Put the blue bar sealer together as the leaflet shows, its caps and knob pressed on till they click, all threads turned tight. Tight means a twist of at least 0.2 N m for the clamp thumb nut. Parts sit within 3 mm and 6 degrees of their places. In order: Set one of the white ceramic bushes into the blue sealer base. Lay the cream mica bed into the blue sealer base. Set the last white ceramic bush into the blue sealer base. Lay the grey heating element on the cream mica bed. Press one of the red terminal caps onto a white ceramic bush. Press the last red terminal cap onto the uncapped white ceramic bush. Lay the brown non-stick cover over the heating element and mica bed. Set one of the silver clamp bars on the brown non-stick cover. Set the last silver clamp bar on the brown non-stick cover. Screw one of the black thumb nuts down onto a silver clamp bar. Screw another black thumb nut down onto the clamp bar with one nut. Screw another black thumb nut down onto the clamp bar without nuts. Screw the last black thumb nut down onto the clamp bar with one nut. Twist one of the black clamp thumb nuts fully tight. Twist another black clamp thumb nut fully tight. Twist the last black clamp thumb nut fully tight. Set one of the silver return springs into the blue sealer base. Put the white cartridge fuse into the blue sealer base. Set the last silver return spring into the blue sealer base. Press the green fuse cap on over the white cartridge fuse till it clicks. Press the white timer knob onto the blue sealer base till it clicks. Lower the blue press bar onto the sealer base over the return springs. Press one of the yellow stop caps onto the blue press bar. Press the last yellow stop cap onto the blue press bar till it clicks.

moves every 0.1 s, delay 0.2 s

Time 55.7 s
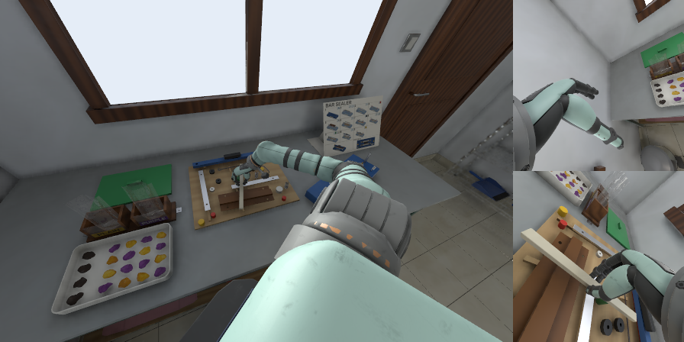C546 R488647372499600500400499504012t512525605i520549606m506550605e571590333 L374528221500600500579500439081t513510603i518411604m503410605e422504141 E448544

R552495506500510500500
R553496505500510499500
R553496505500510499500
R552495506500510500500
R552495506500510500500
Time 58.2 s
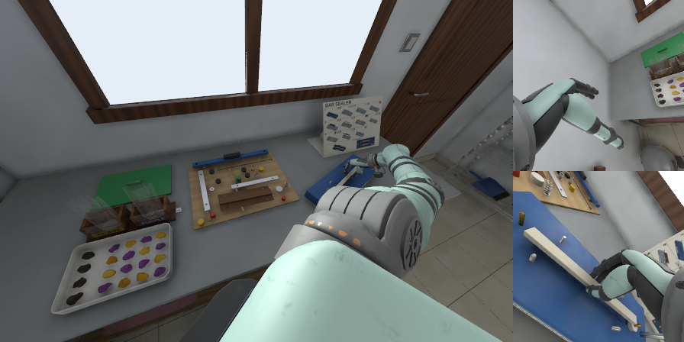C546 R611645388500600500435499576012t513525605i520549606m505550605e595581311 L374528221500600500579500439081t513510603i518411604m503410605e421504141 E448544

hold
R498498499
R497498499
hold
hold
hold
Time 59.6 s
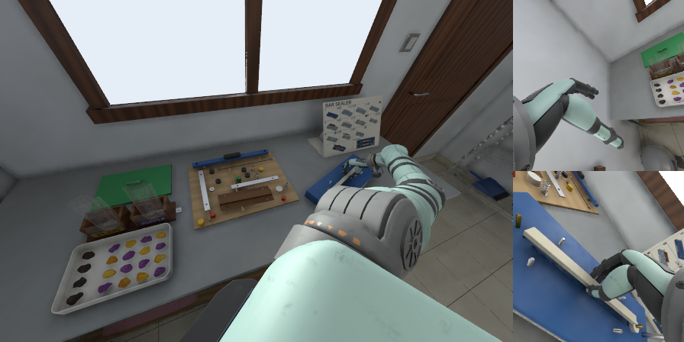C546 R610645389499600500438499578012t513525605i520549606m505550605e596582310 L374528221500600500579500439081t513510603i518411604m503410605e421504141 E448544

hold
hold
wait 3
R500498499499501499500
R500498499499501498500
R499497500499500497500
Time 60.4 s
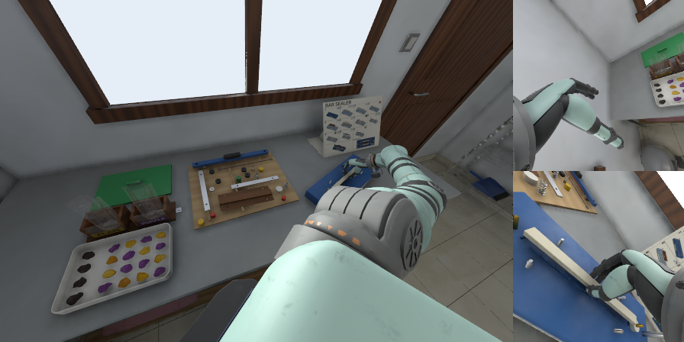C546 R610645389498600501439498579012t513525605i520549606m505550605e596582310 L374528221500600500579500439081t513510603i518411604m503410605e421504141 E448544

R499498500498500497500
R499498499498500498500
R500498499498500498500
R500498500498500497500
R499498500498500497500
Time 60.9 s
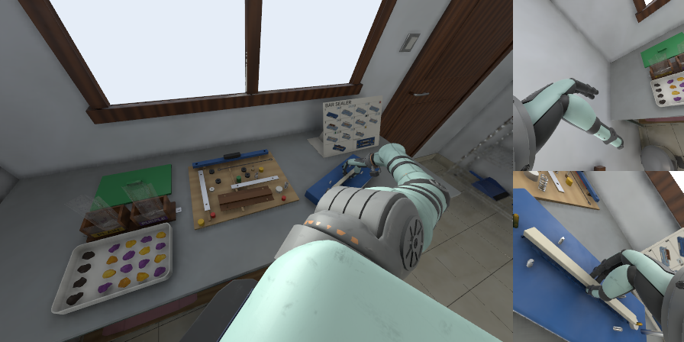C546 R610646389503600498439504579012t513525605i520549606m505550605e597580310 L374528221500600500579500439081t513510603i518411604m503410605e421504141 E448544

R499498499499500498500
R500498499499500498500
R500498499498500497500
hold
R499499500499500499500
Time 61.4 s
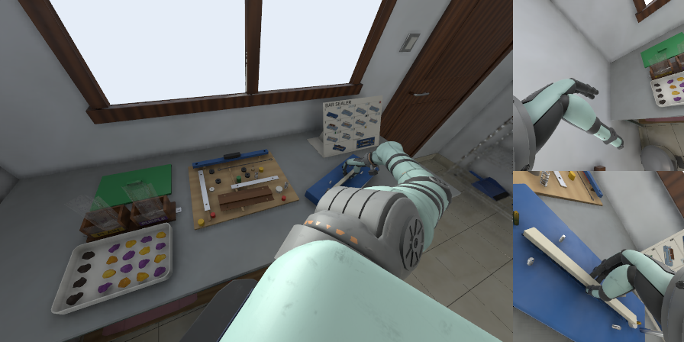C546 R611646389508600494440509579012t513525605i520549606m505550605e597579310 L374528221500600500579500439081t513510603i518411604m503410605e421504141 E448544

R498500501t503511497i498490496m500498499
R498500501502500501500
R499500500504500502500
R500500498506500504500
R501500497507500506500
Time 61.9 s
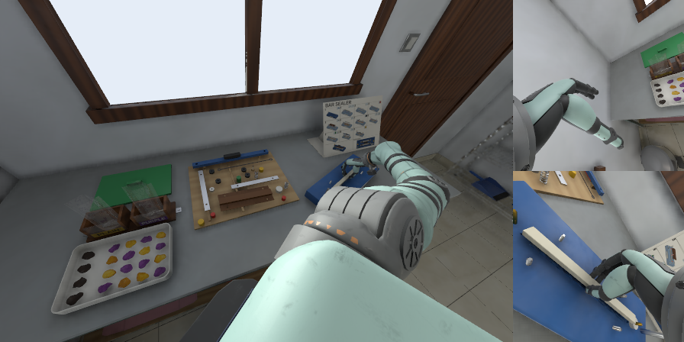C546 R610647389508600495440509579012t513525605i520548606m505551605e597579311 L374528221500600500579500439081t513510603i518411604m503410605e422504141 E448544

R500500497505500505500
R498499498
hold
hold
Rt502509498i498493498m500498500
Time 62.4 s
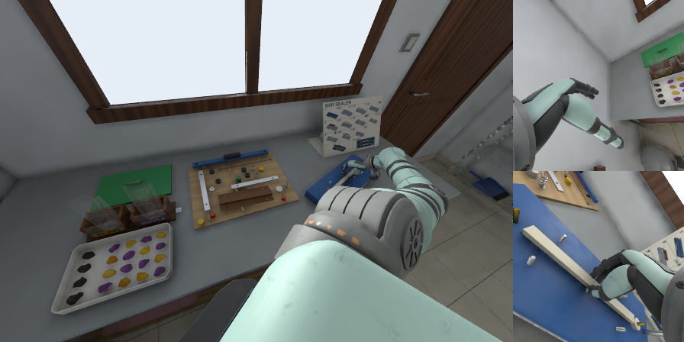C546 R610647389501600503439499580012t513525605i520548606m505551605e596583308 L374528221500600500579500439081t513510603i518411604m503410605e421504142 E448544

R499498499t501503499i499498499m500499500
Rt500499500i500501500m500501500
Rt500499500
R499498499t500498500i500502500m500502500
Rt500498500i500502500m500503500
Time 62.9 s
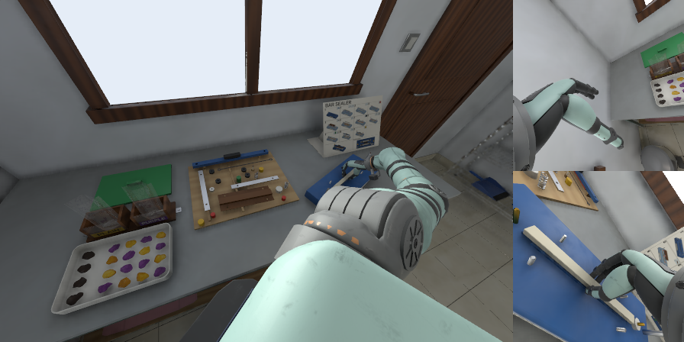C546 R610647388501600502439499580014t513524605i520550606m505551605e596583308 L374528221500600500579500439081t513510603i518411604m503410605e421504141 E448544

Rt500496500i500504500m500504500
Rt500498500i500506500
Rt500499500
Rt500501500m500501500
Rm500501500
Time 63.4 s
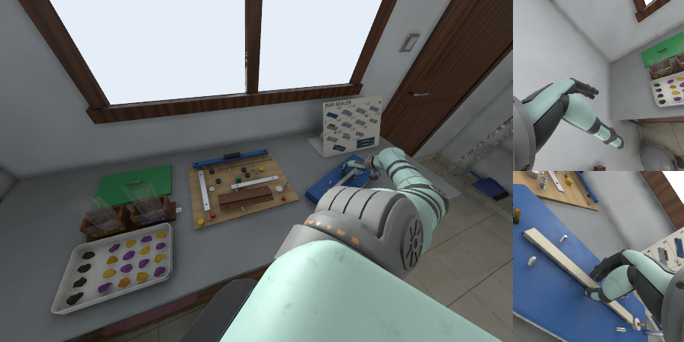C546 R610647388501600503439499580022t513521605i520555606m505555605e597583308 L374528221500600500579500439081t513510603i518411604m503410605e422504142 E448544

R499497500
R499496500
R500496499
hold
hold
hold
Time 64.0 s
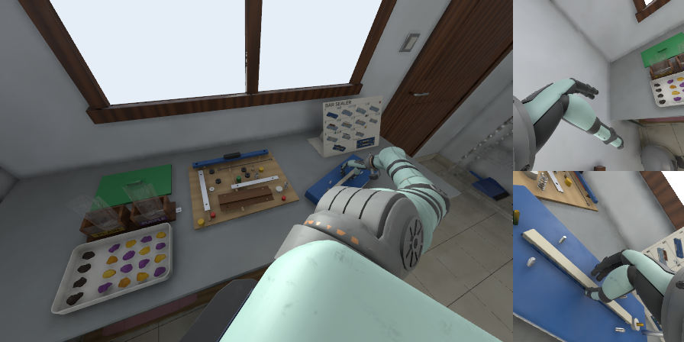C546 R610647388501600503439499580023t513522605i520557606m505556605e597582307 L374528221500600500579500439081t513510603i518411604m503410605e422504142 E448544

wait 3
R499492500t500496500i500504500m500505500
R497485500t500495500i500505500m500506500
R485481498e512484488
R470482496500501500500e515481483
R458489495e511486483
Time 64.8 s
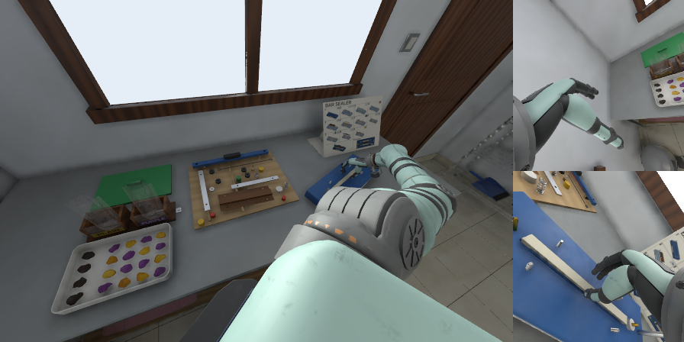C546 R609643389501600503440499580030t512518605i520561606m505561605e598581306 L374528221500600500579500439081t513510603i518411604m503410605e421504141 E448544

R449496494500501500500e508488489
R445499494500502500500
R445500494499502501500
R445500494e500489508
R445500495500501501500e498494509
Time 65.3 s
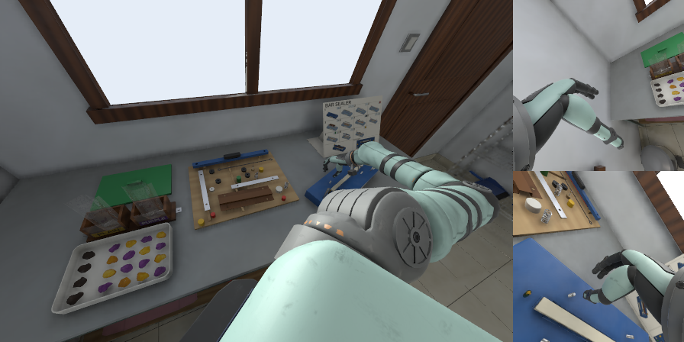C546 R583640386502600502442500582033t512517605i520562606m505562605e604571300 L374528221500600500579500439081t513510603i518411604m503410605e422504142 E448544

R446499495500502501500e496494514
R446499495e494498516
R446499494500502501500e492507515
R446500494e489518514
R446500495499502501500e486524515
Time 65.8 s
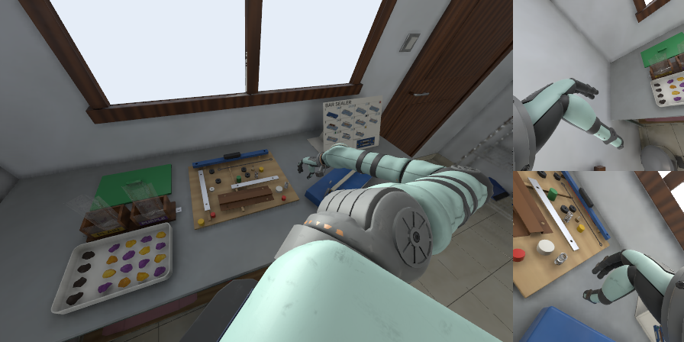C546 R553640383502600502444500583033t512517605i520562606m505562605e603567306 L374528221500600500579500439081t513510603i518411604m503410605e422504142 E448544

R447499495e483526517
R447499495500502500500e480526518
R446499495500502500500
R446499494500502501500
R447500494
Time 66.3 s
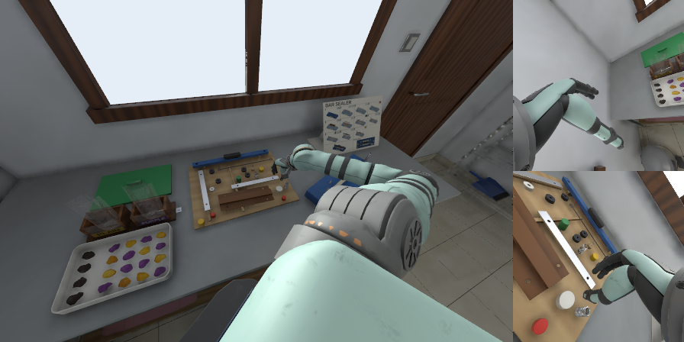C546 R524641380502600501447500585033t512517605i520562606m505562605e594580315 L374528221500600500579500439081t513510603i518411604m503410605e422504142 E448544

R447500494499501501500
R447499494499502501500
R447499495
R447500494500502500500
R447500494
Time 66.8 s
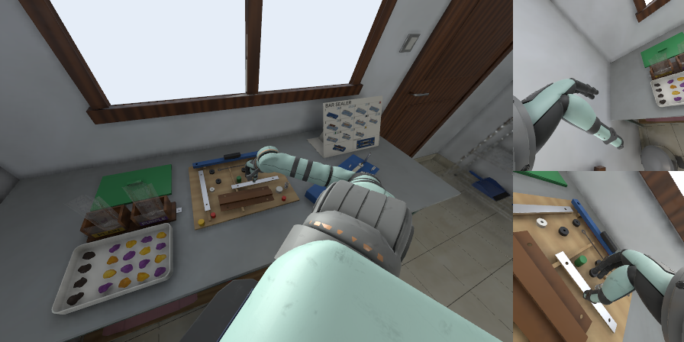C546 R494642377501600500450500587033t512517605i520562606m505562605e576594326 L374528221500600500579500439081t513510603i518411604m503410605e422504141 E448544

R447499494500501501500
R448499494500502501500
R449500494
R456504495500501501500
R467508496500501501500
